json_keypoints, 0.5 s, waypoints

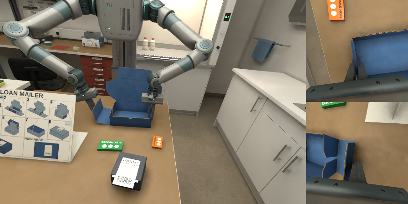R 463 -95 802, 0 34 -94, -1 -94 -34, 0. L 466 252 804, 0 0 -100, -1 -100 0, 8. Base. Camera 1228 205 1388, -85 6 -52, 1 100 9
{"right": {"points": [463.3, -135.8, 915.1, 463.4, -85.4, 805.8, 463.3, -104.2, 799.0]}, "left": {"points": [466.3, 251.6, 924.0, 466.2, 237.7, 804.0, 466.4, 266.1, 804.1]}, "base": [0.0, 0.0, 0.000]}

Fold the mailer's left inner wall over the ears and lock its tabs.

{"right": {"points": [463.8, -94.1, 945.8, 463.8, -45.3, 835.6, 463.7, -64.2, 829.1]}, "left": {"points": [465.7, 252.7, 918.0, 466.2, 239.6, 798.1, 466.4, 264.2, 798.0]}}
